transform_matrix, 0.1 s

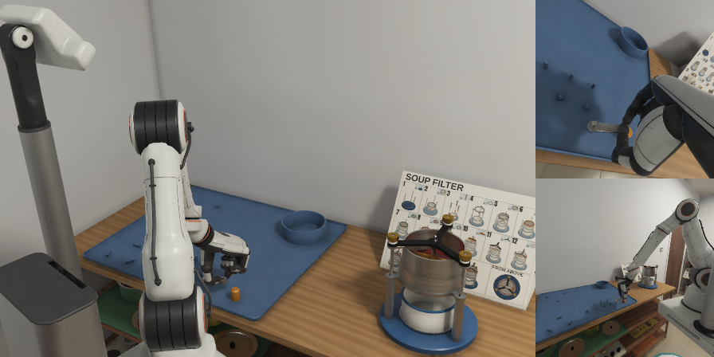R 439 316 61, -3 0 -100, 100 -3 -3, 7, tips 24 45 155, 26 82 156, 9 64 89, -14 60 80, -31 59 72. Base. Camera -442 -795 1036, 63 65 -42, 71 -71 -4
matrix: 0.033 0.999 -0.035 0.439 0.999 -0.033 0.000 0.316 -0.001 -0.035 -0.999 0.061; gripper: 0.007; thumb: 0.024 0.045 0.155; index: 0.026 0.082 0.156; middle: 0.009 0.064 0.089; ring: -0.014 0.060 0.080; little: -0.031 0.059 0.072
base: 0.000 0.000 0.000

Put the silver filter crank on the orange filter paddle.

matrix: 0.044 0.998 -0.036 0.468 0.999 -0.045 -0.006 0.268 -0.008 -0.036 -0.999 0.095; gripper: 0.000; thumb: 0.026 0.059 0.148; index: 0.028 0.068 0.148; ring: -0.015 0.061 0.079; little: -0.030 0.059 0.073
